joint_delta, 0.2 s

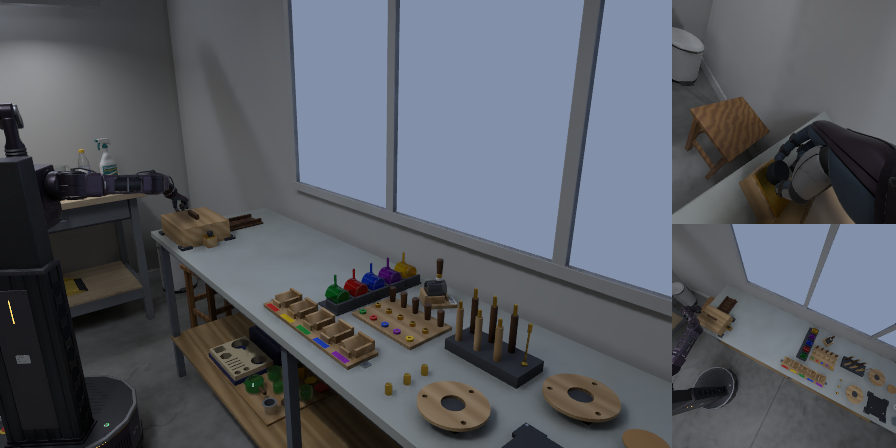R joints 77 44 -88 61 52 -59 64, 648 -354 69, 0 0 -100, 82 -57 0, 8, tips 2 24 103, 19 53 105, 6 37 59, -8 35 52, -18 34 47. Torso joints 643. Base. Camera -1639 -1030 732, 95 -3 -31, -4 -100 -2

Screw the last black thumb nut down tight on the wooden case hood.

R501501500502499497502492t515515495i497486495m500500500r500500499l500500500 B500500500
